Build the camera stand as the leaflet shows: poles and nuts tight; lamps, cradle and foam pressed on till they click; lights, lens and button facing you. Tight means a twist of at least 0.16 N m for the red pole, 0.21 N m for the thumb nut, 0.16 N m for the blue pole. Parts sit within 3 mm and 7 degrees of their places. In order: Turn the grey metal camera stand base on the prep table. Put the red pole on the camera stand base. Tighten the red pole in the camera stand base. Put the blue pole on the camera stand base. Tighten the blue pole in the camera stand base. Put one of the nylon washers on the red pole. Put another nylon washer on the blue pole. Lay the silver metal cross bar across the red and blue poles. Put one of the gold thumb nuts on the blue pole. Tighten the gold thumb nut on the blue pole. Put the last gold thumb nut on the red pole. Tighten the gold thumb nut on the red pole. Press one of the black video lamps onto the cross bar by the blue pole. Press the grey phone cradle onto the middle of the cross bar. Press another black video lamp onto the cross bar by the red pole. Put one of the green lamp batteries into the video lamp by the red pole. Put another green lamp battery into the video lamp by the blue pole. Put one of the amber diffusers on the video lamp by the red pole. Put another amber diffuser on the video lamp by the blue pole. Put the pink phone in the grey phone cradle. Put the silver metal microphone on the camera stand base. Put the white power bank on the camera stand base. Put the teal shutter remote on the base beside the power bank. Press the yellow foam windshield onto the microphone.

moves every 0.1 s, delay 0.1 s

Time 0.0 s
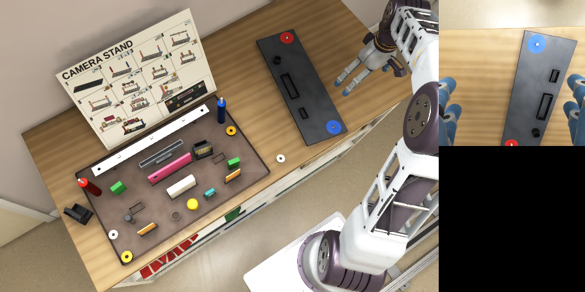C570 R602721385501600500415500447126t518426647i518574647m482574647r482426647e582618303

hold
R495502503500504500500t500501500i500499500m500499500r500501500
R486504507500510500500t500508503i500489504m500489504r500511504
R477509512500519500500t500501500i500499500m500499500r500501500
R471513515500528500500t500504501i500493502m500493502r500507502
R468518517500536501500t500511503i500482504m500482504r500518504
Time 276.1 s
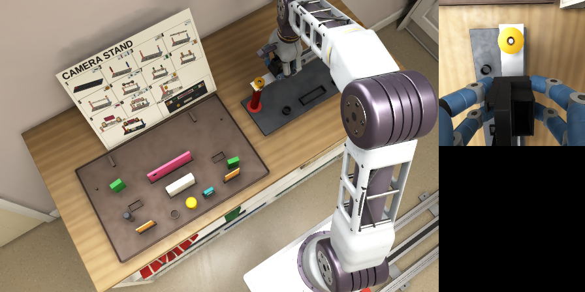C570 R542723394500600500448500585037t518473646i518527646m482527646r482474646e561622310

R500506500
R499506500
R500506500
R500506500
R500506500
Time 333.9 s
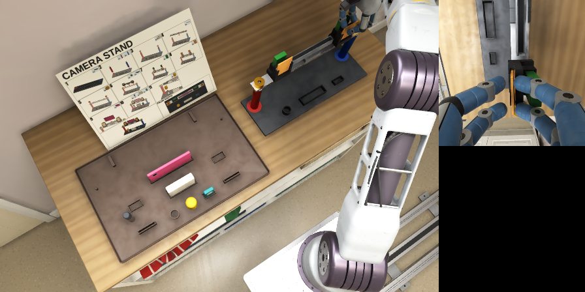C570 R596712422500600500448500585009t518486646i518511645m482512645r482486646e583636330

R500500499
R500499499i500508502
R500498499i500507502m500505502
R500498499i500506502m500504502
hold
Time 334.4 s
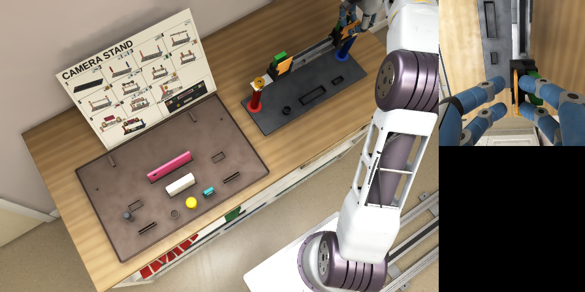C570 R596711422500600500448500585015t518486646i518517646m482517647r482486646e583635329

Ri500503502m500502501
Ri500501502m500500501
Rt500498500i500503501m500502500r500498500
R500495500t500496500i500505500m500504500r500495500
R499487500i500506500
R492483495i500504500m500502500
R481484487i500499499m500499499
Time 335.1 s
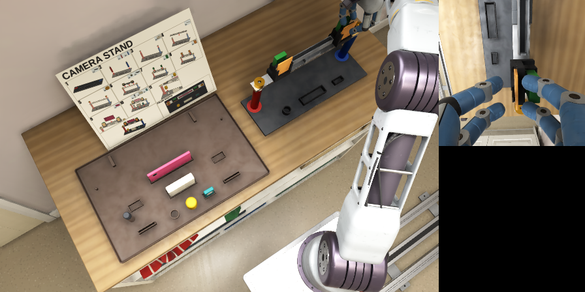C570 R596707422500600500448500586024t518482646i518522648m482521647r482482646e582634328

R466487477i500497499m500498499
R454488469i500497499
R446490464
R444491462m500499500
R443493461i500499500
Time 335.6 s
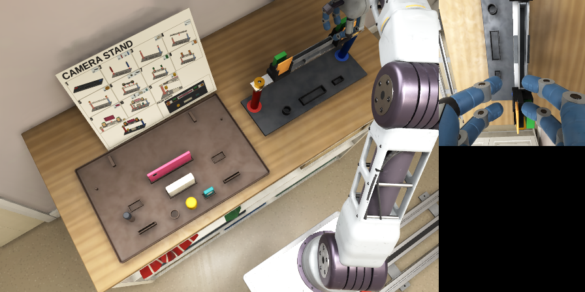C570 R575701408500600501448500585022t518482646i518520647m482519647r482481646e572622312

R443494460
R443495461
R443497461
R443502462
R443507462499500501500
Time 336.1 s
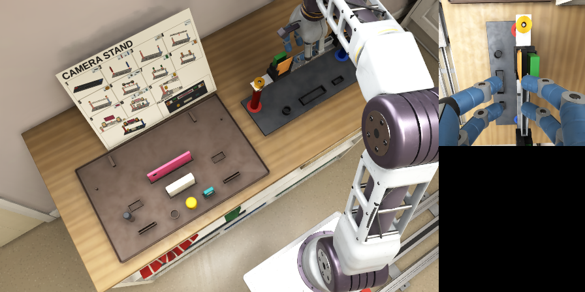C570 R546699388501600501448500585021t518482646i518519647m482519647r482481646e563615296

R444514462
R445520463
R447524464
R447525464
R447526463
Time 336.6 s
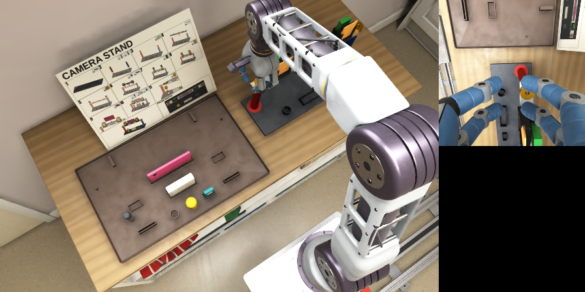C570 R517708369500600500448500585021t518482646i518519647m482519647r482481646e556613289

R447527464
R448526464
R447527464
R447527464
R448528465
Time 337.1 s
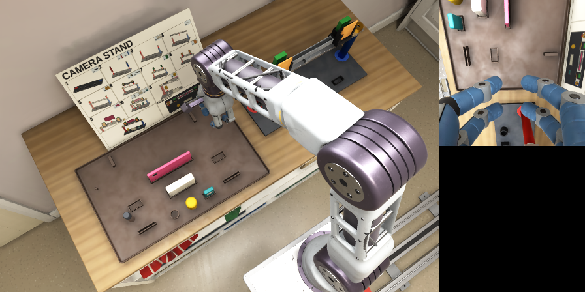C570 R490722350500600501448500585021t518482646i518519647m482519647r482481646e544616288

R449528465
R448529465499501500500
R451528467
R456528470
R468525478
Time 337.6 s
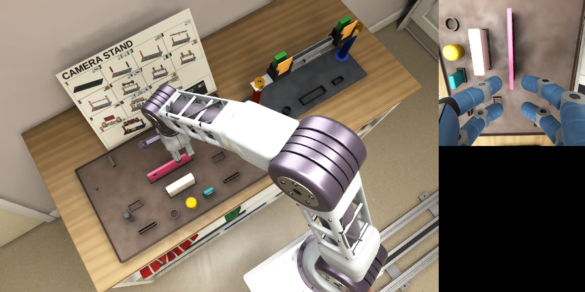C570 R464736333501600500449501586021t518482646i518519647m482519647r482481646e526623288

R481522487
R492514495
hold
hold
hold
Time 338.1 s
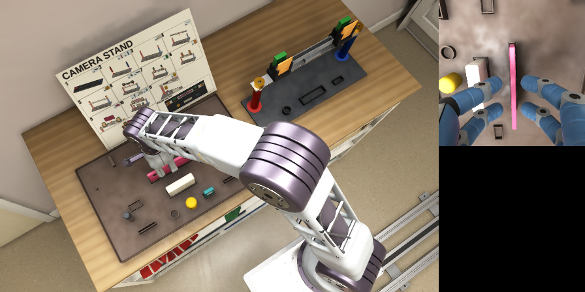C570 R457744328501600500449500586021t518482646i518519647m482519647r482481646e521626288

R504506503
R508513506
R509521507
R508524505
R504523503
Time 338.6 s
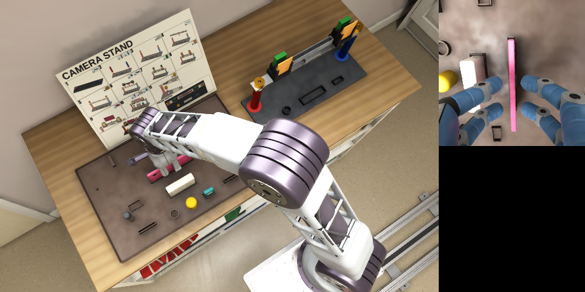C570 R459750330500600500449500586021t518482646i518519647m482519647r482481646e520628291

R501518501
R500510500
hold
hold
hold
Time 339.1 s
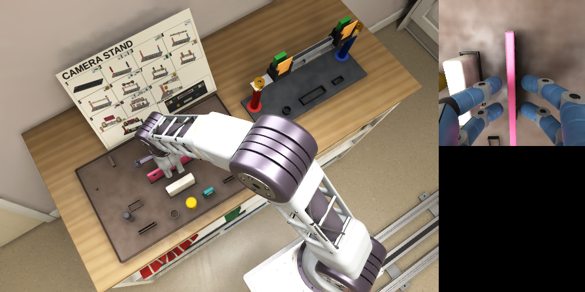C570 R460756330500600500449500586021t518482646i518519647m482519647r482481646e518629293

Rt500501500i500498500m500498500r500501500
Rt500504500i500495500m500495500r500504500
hold
Rt500504500i500495500m500495500r500504500
Rt500504500i500495500m500495500r500504500
Rt500504500i500495500m500495500r500504500
Rt500504500i500495500m500495500r500504500
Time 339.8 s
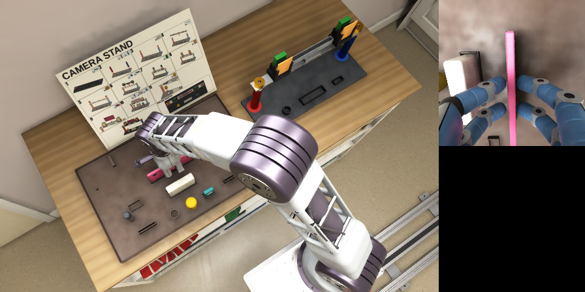C570 R460756330500600500449500586008t518488646i518512647m482512647r482486646e518629293

Rt500502500i500495500m500495500r500504500
Rt500499500i500500499m500500499r500504500
Rt500504498i500493497m500493497r500505498
Rt500512494i500483491m500483491r500516492
Rt500519491i500473485m500473485r500525486
R500499500t500520490i500471484m500471484r500527485
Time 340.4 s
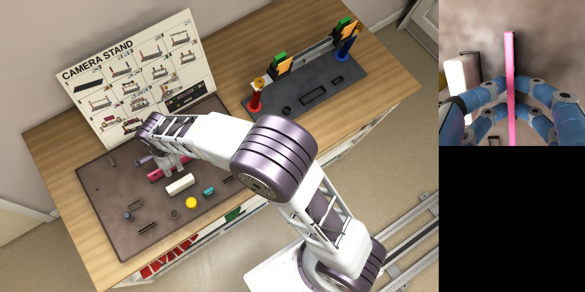C570 R460756330500600500449500586003t518490646i518509646m482509646r482490646e518629293

R500492500i500472484
R502483501
R510474507
R519469514m500473484
R529462522
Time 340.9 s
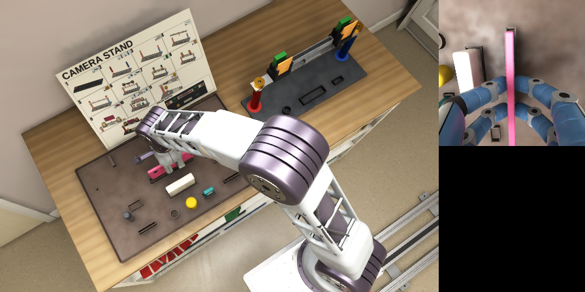C570 R464747333500600500449500586002t518490646i518508646m482508646r482490646e524625291

R536457527
R541455531
R542455532500499500500
R542455532
R543455532
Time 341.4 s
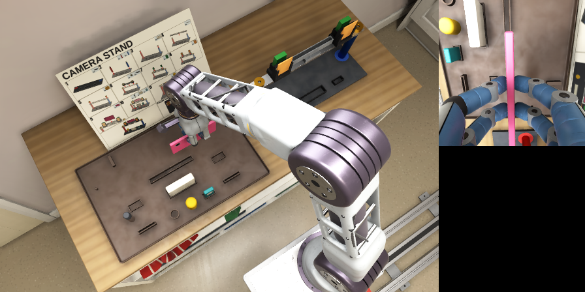C570 R484725348499600500448500585002t518490646i518508646m482508646r482490646e542617289

R543457532
R543457533
R543457533
R543457533
R543458533
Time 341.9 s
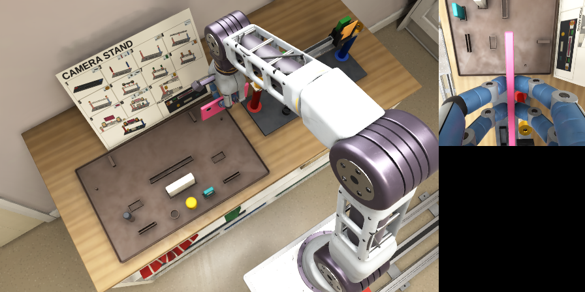C570 R507702365500600499448500585002t518490646i518508646m482508646r482490646e554613288

R544459533
R547465535
R550472537
R552484539
R554494541
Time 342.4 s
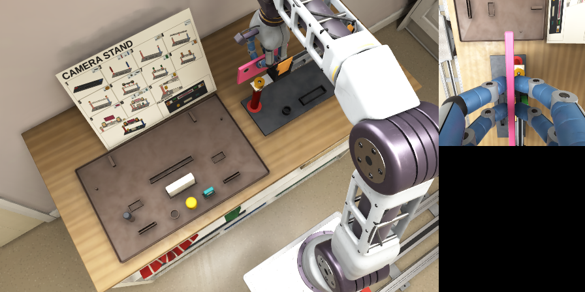C570 R531686383500600499448500586002t518490646i518508646m482508646r482490646e561614294

R555502542501499499500
R555505541
R553511539
R550519537
R542529531
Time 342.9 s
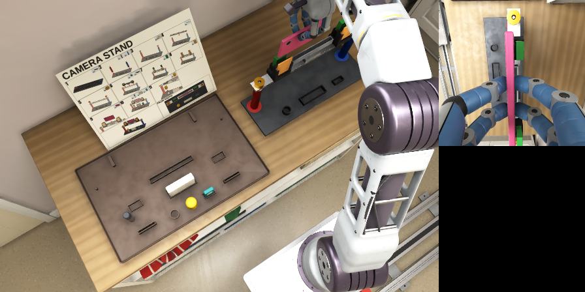C570 R559691403500600499447501585002t518490646i518508646m482508646r482490646e568621310

R532536524
R519534514
R510526507
R503514502
Ri500473485m500473485r500527484
